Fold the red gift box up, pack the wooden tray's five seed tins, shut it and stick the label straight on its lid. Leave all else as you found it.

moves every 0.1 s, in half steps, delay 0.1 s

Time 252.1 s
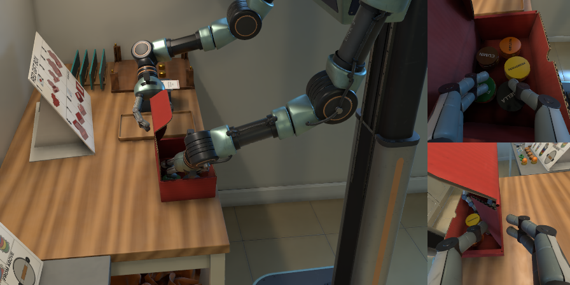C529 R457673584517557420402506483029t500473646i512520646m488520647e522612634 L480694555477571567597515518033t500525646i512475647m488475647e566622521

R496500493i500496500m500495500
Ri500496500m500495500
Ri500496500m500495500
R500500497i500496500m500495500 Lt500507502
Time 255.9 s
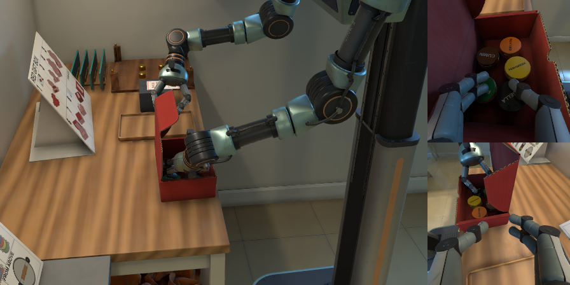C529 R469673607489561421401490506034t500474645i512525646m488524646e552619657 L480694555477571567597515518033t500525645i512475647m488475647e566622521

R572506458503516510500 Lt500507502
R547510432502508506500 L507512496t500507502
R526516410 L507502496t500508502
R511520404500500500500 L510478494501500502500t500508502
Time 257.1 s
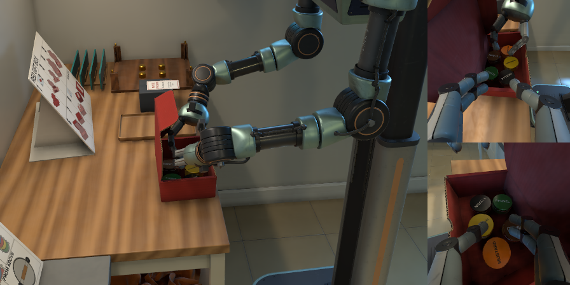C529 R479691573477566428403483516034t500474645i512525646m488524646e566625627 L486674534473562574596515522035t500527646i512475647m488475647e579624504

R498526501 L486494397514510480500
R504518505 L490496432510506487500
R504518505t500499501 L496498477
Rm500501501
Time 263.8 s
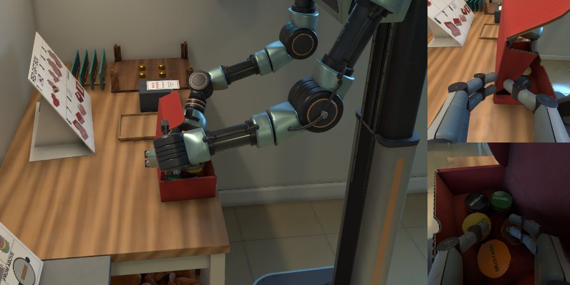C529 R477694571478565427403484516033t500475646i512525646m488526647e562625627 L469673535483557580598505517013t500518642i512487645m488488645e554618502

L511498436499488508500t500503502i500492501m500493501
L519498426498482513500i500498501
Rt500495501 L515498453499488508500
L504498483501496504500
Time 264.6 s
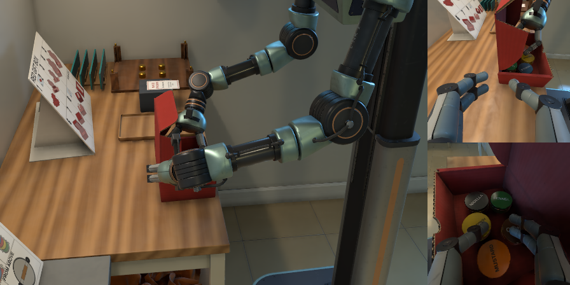C529 R477694571477565427403484516034t500474645i512525646m488525646e562625626 L472672519471556578596512527033t500526645i512475646m488476646e564620493

Rm500500501 L504504499500502497500t500509500i500492500m500491500
L513514497500504494500t500517500i500483500m500482500
L519520495500506494500t500523500i500476500m500476500
L520520493500506494500t500526500i500473500m500473500
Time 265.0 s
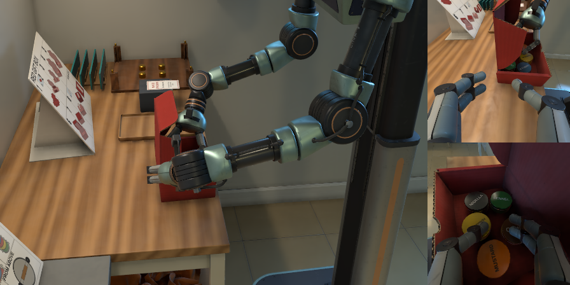C529 R477694571477565427403484516034t500474645i512525646m488525647e562625626 L474674519473556578596510526049t500534645i512468647m488468646e563620492

L519520495501506492500t500527500i500473500m500475500
L519520495501506492500t500524500i500478500m500473499
L520520496500506494500t500526494i500474493m500474494
L519520495500506494500t500522490i500473487m500473487
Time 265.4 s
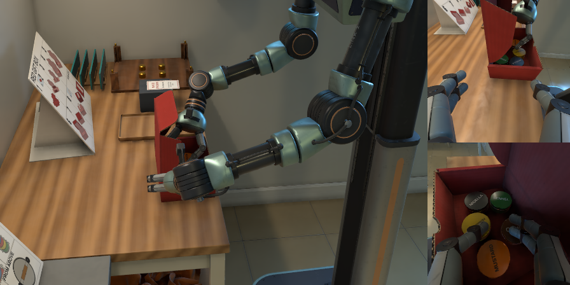C529 R477694571477565428403484516034t500474645i512525646m488525647e562625626 L478678517480557580598505521116t500567646i512434647m488434647e562619491

L517520496499506493500t500526482i500470483m500472483
L516520500500506494500t500519485i500479487
Rt500495502 L512520508502504496500t500513489
L508522512500502497500
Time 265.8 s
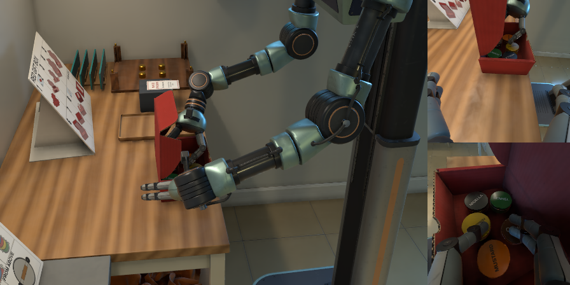C529 R477694571477565428403484516034t500474645i512525646m488525647e562625626 L483682517485557581599501517126t500597630i512401632m488401631e561619491

L504524515t500502498
L504524517
L504524517
L503524516
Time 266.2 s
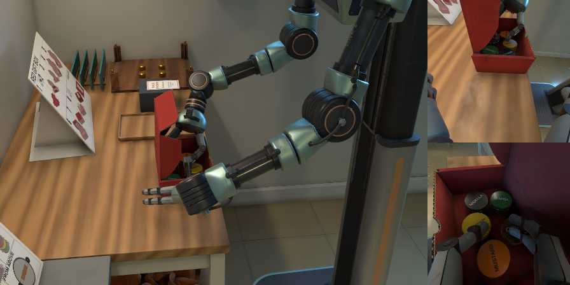C529 R477694571477565427403484516033t500474645i512525646m488525647e562625626 L484687520487557581599500516126t500602626i512398629m488398629e560619493

L501524517
Rm500501500 L503524519
L503518513
L502510506
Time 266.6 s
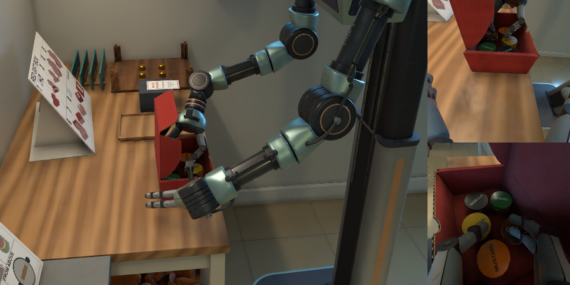C529 R477694571477565427403484516033t500474645i512525646m488525647e562625626 L485693523487557581599500516126t500602626i512398629m488398629e558618495

hold
hold
hold
L496502517
L494502534
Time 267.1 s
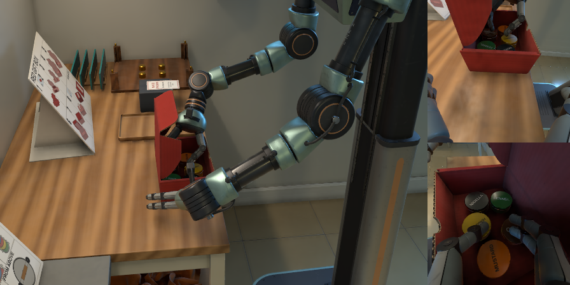C529 R477694571477565427403484516033t500475645i512525646m488525647e562625626 L485694524487557581599500516126t500602626i512398629m488398629e557618496

L492502541
L494504539
Rm500500499 L491504539
L493502538
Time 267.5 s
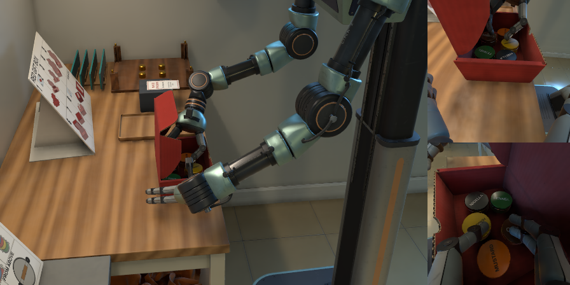C529 R477694571477565427403484516033t500475645i512525646m488525647e562625626 L484695532487557581599500516126t500602626i512398629m488398629e557619500

L491502539
Rm500500501 L494504536
Rt500494502m500500501 L495502522
L498500507
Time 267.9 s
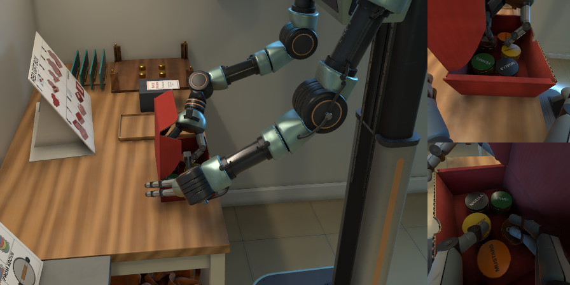C529 R477694571478565427403484516033t500475645i512525646m488525646e562625626 L483695540487557581599500516126t500602626i512398629m488398629e556619505

hold
L500500500
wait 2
L501498502t500492507i500509505m500509505
L504496502t500488510i500513508m500513508
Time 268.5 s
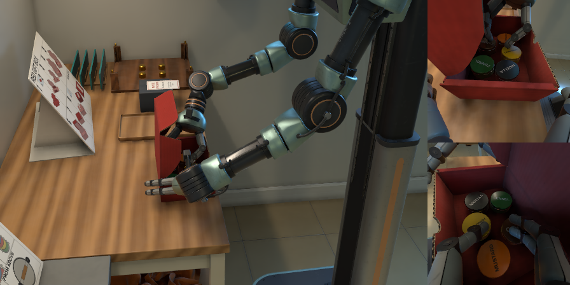C529 R477694571477565427403484516033t500475645i512525646m488525646e562625626 L482695541487557581599500516126t500602626i512398629m488398629e556619505

Lt500488510i500512508m500512508
Lt500488509i500511508m500512508
L498500501t500490507i500504502m500507504
Lt500496503i500501500m500506504
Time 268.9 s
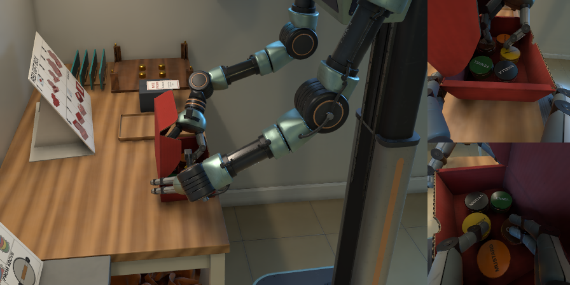C529 R477694571477565427403484516033t500475645i512525646m488525647e562625626 L483695541487557581599500516126t500588637i512410637m488412638e557620506

Lt500497502i500508504m500504502
Rt500494501 Lt500485507i500518509m500513506
Lt500472510i500528511m500523508
Lt500468510i500528511m500524508
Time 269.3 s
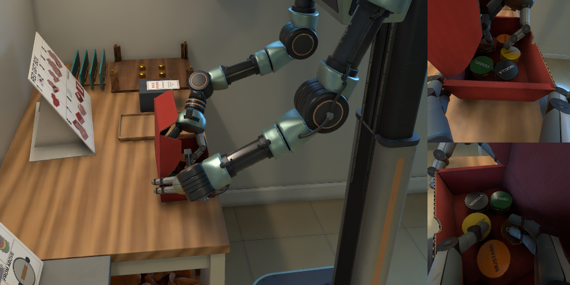C529 R477694571477565427403484516033t500474645i512525646m488525646e562625626 L483695541487557581599500516126t500583641i512415640m488419642e557620505

Rt500494502 Li500524509
Lt500471508i500524509m500523507
Lm500524507
hold
Rm500501501
Lt500476508i500521508m500520507
R507516505 Lt500481507i500516507m500515506
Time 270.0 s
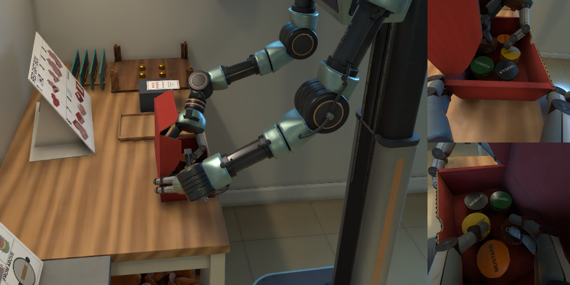C529 R477694571477565428403484516034t500474645i512525646m488525647e562625626 L483695540486557581599501516126t500580641i512418641m488421642e557620505

R507504505 Lt500484506i500514506m500513505
R509486508 Lt500488505i500511505m500510504
R519466513 Lt500490505i500509505m500508504
R531446521498502501500m500500499 Lt500488505i500510505
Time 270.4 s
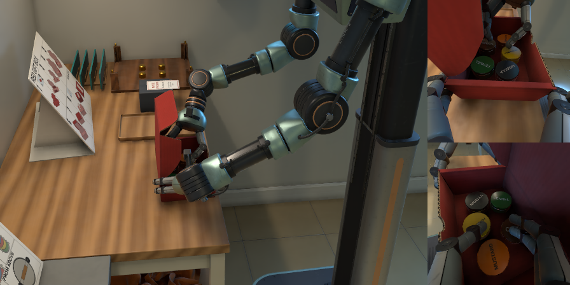C529 R478692572477566428403484516038t500470647i512525646m488525647e563625627 L482695541487557581599501516126t500582640i512418640m488421643e557620505

R541432536495504504500t500503499 Lt500482507i500514506m500512504
R547426549493502504500t500505499 Lt500479508i500517507m500515505
R539420556491496502500 Lt500477509i500519508m500517506
R523416559494490502500 Lt500473509i500522509m500521507
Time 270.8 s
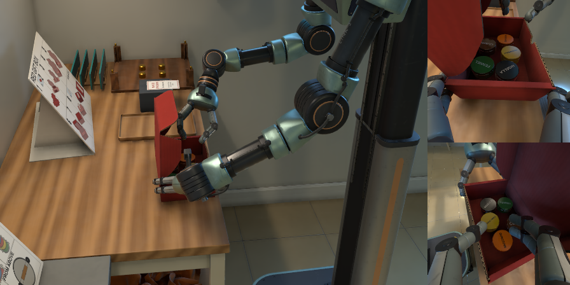C529 R486678581475563427403483518036t500472646i512525646m488525646e576624635 L483695541486557581599501516126t500581641i512418641m488421643e558620506

R511412559497484500500 Li500522508
R501410557499482498500 Lt500475508i500521508m500520507
R481412545499480490500 Lt500476507i500519507m500519506
R463414531502478480500 Lt500478508i500517507m500518506
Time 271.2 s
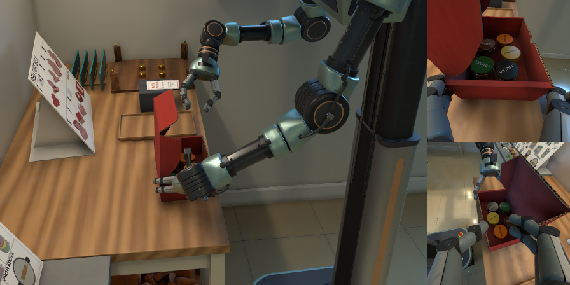C529 R488659593484563424402483507034t500474646i512525646m488525646e576620654 L483694541486557581599501516126t500580641i512419641m488421643e558620505

R443418516505478472500 Lt500480507i500515507m500516506
R430420504507478468500 Lt500482507i500514506m500514505
R435430485507480468500 Lt500485506i500512506m500512505
R446444467506482474500 Lt500487505i500511505m500510504
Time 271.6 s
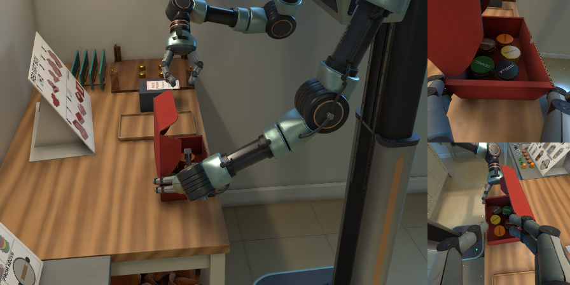C529 R476642596510566425401504491034t500474646i512525646m488525646e551618657 L483695541486558581599501516126t500581641i512418641m488421643e558620506

R470472439504488483500 Lt500488505i500510505m500508503
R486494415502496490500
R496508399502500493500 Lt500481508i500515507m500513505
R498512395502500496500 Lt500477508i500518507m500516505
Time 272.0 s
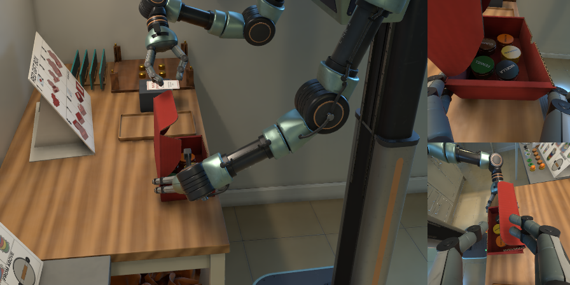C529 R470637581523566428403517484034t500474646i512525646m488525646e533618638 L482695541486557581599501516126t500582641i512417641m488421643e558620506

R498514395502500496500 Lt500477508i500519507m500517506
R497514403502500496500
R498508439 Lt500477508m500517506
R500500479 Lm500518506
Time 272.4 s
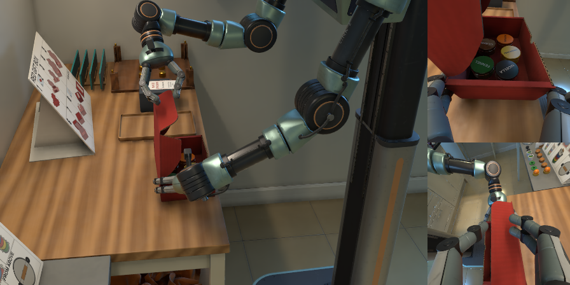C529 R469640559526566429404521484034t500474646i512525646m488525646e531616617 L483695541486557581599501516126t500581641i512419641m488421643e558620506

R501500502500502500500 Lm500517506
Lt500479508i500515507m500516506
Lt500481507i500514506m500515505
Rt500495499i500505500m500505500 Lt500482507i500513506m500514505
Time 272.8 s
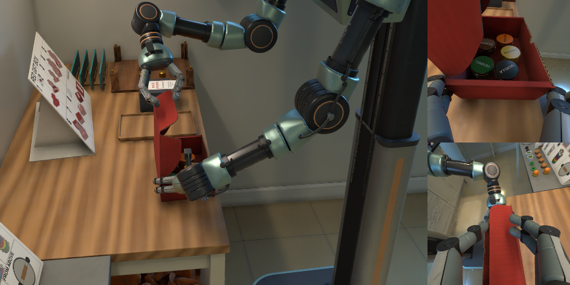C529 R469640558525566429403521485034t500474646i512525646m488525646e531616614 L483695541486557581599501516126t500581641i512418641m488421643e558620506

R498504501499498498500t500487499i500513500m500513500 Lt500484506i500513506m500512505
R497510503500498497500t500482500i500518500m500518500 Lt500485506i500512506
R495510504500498497500 Lm500511505
R495512504500498497500 Lt500483506i500514506m500513505
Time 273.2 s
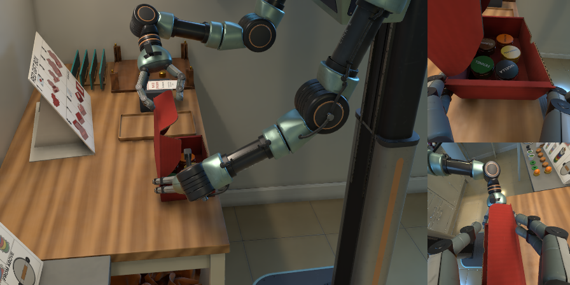C529 R468642559527565429404522484063t500459646i512539647m488539647e530615615 L483695541486557581599501516126t500581641i512417641m488421643e558620506

R495518504502498496500 Lt500482507i500515506m500514505
R497526503502500496500
R501538502500500494500 Lt500481507i500515506m500515505
R507544502500500494500 Lt500479507m500515505
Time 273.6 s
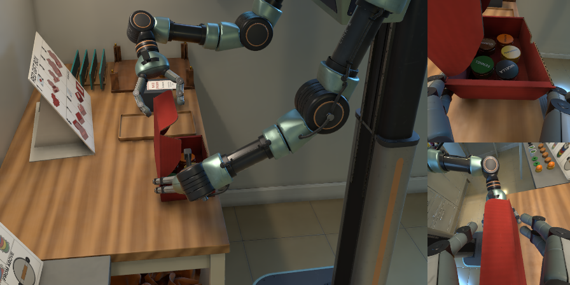C529 R467647559530565430405525483072t500455646i512544646m488544646e528614615 L483695541486557581599501516126t500581641i512418641m488421643e558620506

R519532504 Li500515506
R532518507 Lt500478508i500516507m500516506
R541508508 Lt500476508i500517507m500518506
R541504508
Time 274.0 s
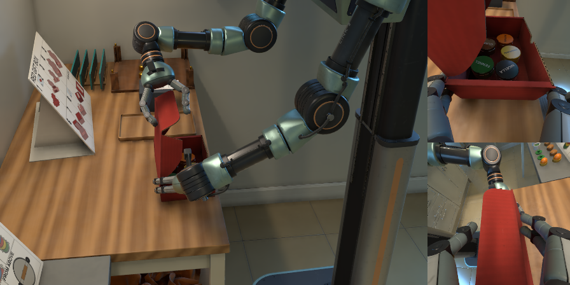C529 R472653560531564430405527483072t500455646i512544646m488545646e531616616 L483695541486557581599501516126t500581641i512418641m488421643e558620506

R541506508 Lt500478508i500516507m500517506
R541508508m500498500 Lt500481507i500514506m500515505
R541512508m500497501 Lt500483507i500513506m500513505
R539516506m500496501 Lt500485506i500511505m500512504
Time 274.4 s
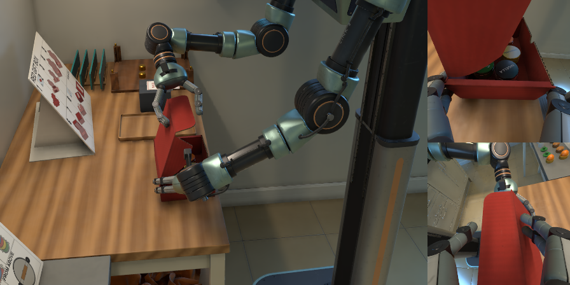C529 R480655561531565430405527483073t500455646i512544646m488547646e540620617 L483695541486557581599501516126t500581641i512418641m488421643e558620506

R531524505500500503500m500495501 Lt500486506i500510505m500511504
R524532503498500507500m500495500 Lt500486506m500510504
R521536503498500510500 Lt500484506i500511505
R518534503499500514500 Lt500480507i500515506m500514505
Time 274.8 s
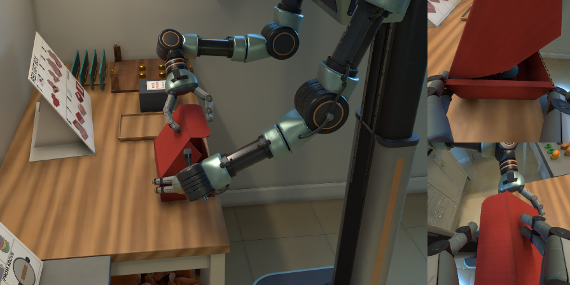C529 R486660562528565430404523483072t500455646i512544646m488544647e547622618 L483695541486557581599501516126t500582641i512417641m488421643e558620506

R515532503497500518500 Lt500479508i500516507m500516506
R513532502495500522500 Lt500477508i500517507m500518506
R511532504497500524500 Lt500475508i500518507m500519506
R511530504497500521500 Lt500476508
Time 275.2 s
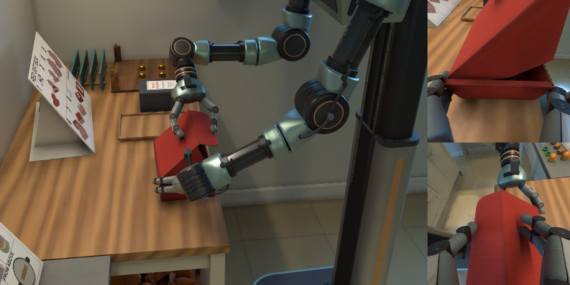C529 R489668563518567428402508482071t500455646i512544646m488543647e555624619 L483695541486557581599501516126t500581641i512418641m488421643e558620506

R506516500498500513500m500499500 Lt500477508i500517507m500518506
hold
Rt500501500 Lt500480507i500515507m500516506
Lt500482507i500513506m500515506
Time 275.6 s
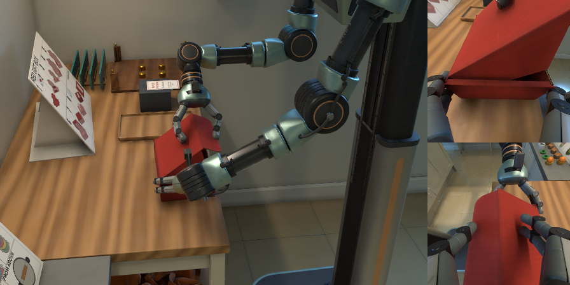C529 R490671563513567427402500482072t500454646i512544646m488543646e560624619 L483695541486557581599501516126t500581641i512418641m488421643e558620506

Rm500500501 Lt500484506i500512506m500513505
R500502500500500503500m500501500 Lt500486505i500511505m500512504
R496512498498500510500m500501500 Lt500487505i500511505m500511504
R492522496496502517500t500502500 Lt500488505i500511505m500510504
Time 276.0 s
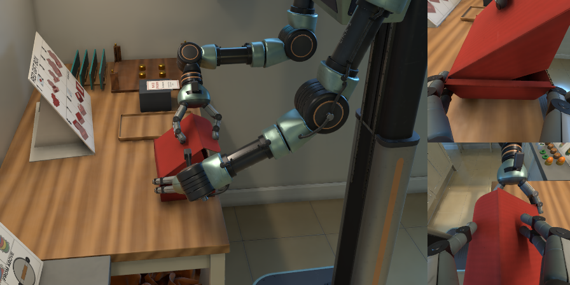C529 R490671563512567427402498482072t500454646i512544646m488543647e560624619 L483695541486557581599501516126t500581641i512417640m488421643e558620506

R486524496497502515500 Lt500481507i500515506m500515505
R483524496499502511500 Lt500477508i500518507m500518506
R479522497 Lt500476508m500519506
R479522497500500500500 Lt500475508i500518507m500520506
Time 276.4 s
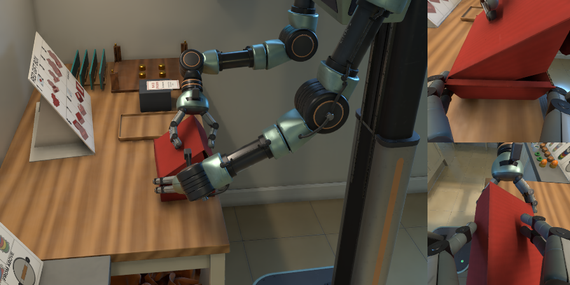C529 R487676562505567426402488483073t500454646i512544646m488544646e561624620 L483695541486557581599501516126t500581641i512419641m488421643e558620506

R485524497
R493526498500500503500t500504499 Lm500520507
R506526500499502508500t500503500i500499500 Lt500477508i500517507m500519507
R513526502499502511500t500506500i500496500m500494500 Lt500480507i500515506m500517506
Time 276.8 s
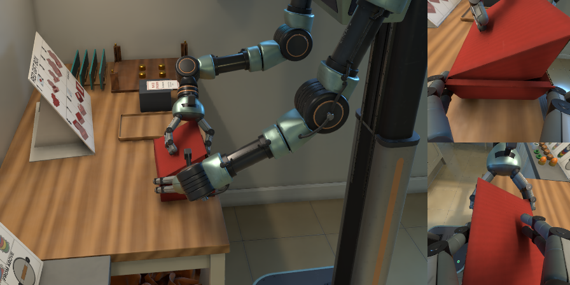C529 R484681561504566425403486483077t500452645i512544646m488547646e557624620 L483695541486557581599501516126t500580641i512419641m488421643e558620506

R511520504t500507500i500495500m500492500 Lt500482507i500513506m500515506
Lt500486506i500510505m500512505
Rt500507500 Lt500489505i500508504m500510504
R501508502502500496500 Lt500490504i500508504m500509504
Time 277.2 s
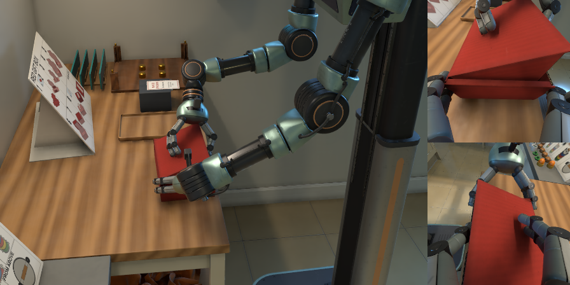C529 R485683562499566424403480483075t500452645i512539646m488550646e561624620 L483695541486557581599501516126t500581641i512417641m488421643e557620506

Lt500490504i500507504
Rm500491501 Lt500488505i500509504m500510504
Lt500483506i500514506m500515505
R507506502 Lt500481507i500517507m500517506
R515506503 Lt500480507m500518506
